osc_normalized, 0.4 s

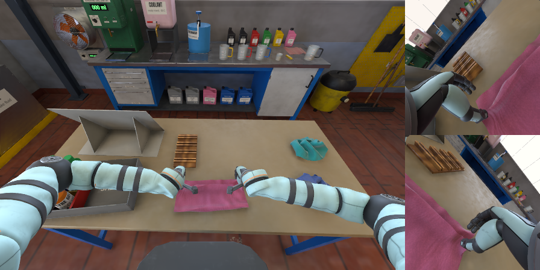R 399 -153 892, 0 0 -100, 100 -1 0, 23, tips 13 21 104, 18 56 105, 4 57 105. L 400 88 891, 0 0 -100, -100 1 0, 47, tips 13 -9 104, 18 -68 105, 3 -68 105. Base. Head 0 45. Camera 85 0 1505, 69 0 -72, 0 -100 0

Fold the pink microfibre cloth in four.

[0.110, -0.108, 0.187, -0.006, 0.001, -0.001, -0.12, 0.000, -0.049, 0.000, 0.000, 0.045, -0.003, 0.000, 0.045, 0.000, 0.109, 0.063, 0.193, 0.013, 0.000, -0.013, -0.12, 0.000, 0.000, 0.000, 0.000, 0.000, 0.000, 0.000, 0.000, 0.000, 0.000, 0.000, 0.000, 0.000, 0.000]
